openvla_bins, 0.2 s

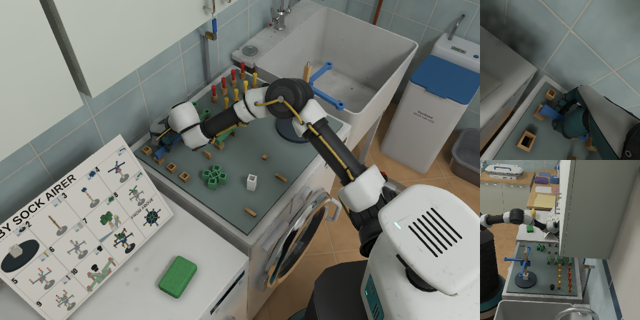R -245 -42 1297, 1 62 78, -78 -49 39, 11, tips 15 34 124, 24 60 125, 7 59 126, -10 40 65, -21 39 59. Base. Camera 1901, 0 -62 -79

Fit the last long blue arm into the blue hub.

128 127 127 128 128 128 0 128 132 127 128 126 127 128 127 127 128 128 126 128 128 126 128 128 128
